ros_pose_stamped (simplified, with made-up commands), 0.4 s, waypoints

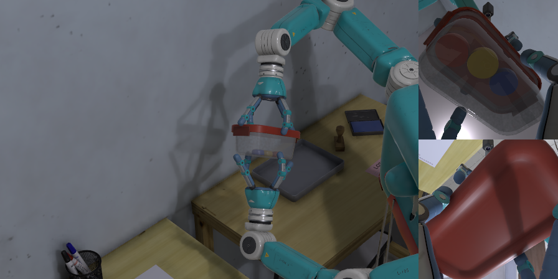R 405 -197 436, 16 62 -77, -67 64 38, 93, tips 0 -56 123, 92 0 112, 0 51 123, -92 0 112. L 417 -162 384, -16 -63 76, 66 -64 -39, 86, tips 0 52 123, 96 0 108, 0 -48 123, -95 0 110. Camera 597 1179 1402, -3 -81 -58, -100 7 -5
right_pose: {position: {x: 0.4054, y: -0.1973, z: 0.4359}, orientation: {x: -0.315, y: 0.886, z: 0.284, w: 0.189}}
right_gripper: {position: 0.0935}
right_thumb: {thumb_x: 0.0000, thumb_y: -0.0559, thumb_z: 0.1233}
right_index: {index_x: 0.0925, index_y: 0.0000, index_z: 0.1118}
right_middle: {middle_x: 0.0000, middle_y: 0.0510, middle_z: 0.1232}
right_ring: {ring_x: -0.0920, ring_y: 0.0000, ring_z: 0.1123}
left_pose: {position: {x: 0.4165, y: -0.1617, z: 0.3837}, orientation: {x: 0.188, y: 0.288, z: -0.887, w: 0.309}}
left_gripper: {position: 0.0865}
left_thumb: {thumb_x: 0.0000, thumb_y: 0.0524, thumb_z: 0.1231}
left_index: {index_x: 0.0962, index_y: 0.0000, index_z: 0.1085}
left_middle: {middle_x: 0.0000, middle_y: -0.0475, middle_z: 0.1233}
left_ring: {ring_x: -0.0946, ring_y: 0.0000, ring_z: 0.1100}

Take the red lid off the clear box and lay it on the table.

right_pose: {position: {x: 0.4055, y: -0.1972, z: 0.4362}, orientation: {x: -0.315, y: 0.886, z: 0.284, w: 0.189}}
right_gripper: {position: 0.0786}
right_thumb: {thumb_x: 0.0000, thumb_y: -0.0228, thumb_z: 0.1185}
right_index: {index_x: 0.0878, index_y: 0.0000, index_z: 0.1154}
right_middle: {middle_x: 0.0000, middle_y: 0.0049, middle_z: 0.1091}
right_ring: {ring_x: -0.0877, ring_y: 0.0000, ring_z: 0.1155}
left_pose: {position: {x: 0.4152, y: -0.1665, z: 0.3883}, orientation: {x: 0.187, y: 0.288, z: -0.887, w: 0.308}}
left_gripper: {position: 0.0739}
left_thumb: {thumb_x: 0.0000, thumb_y: 0.0406, thumb_z: 0.1231}
left_index: {index_x: 0.0962, index_y: 0.0000, index_z: 0.1084}
left_middle: {middle_x: 0.0000, middle_y: -0.0461, middle_z: 0.1233}
left_ring: {ring_x: -0.0961, ring_y: 0.0000, ring_z: 0.1086}
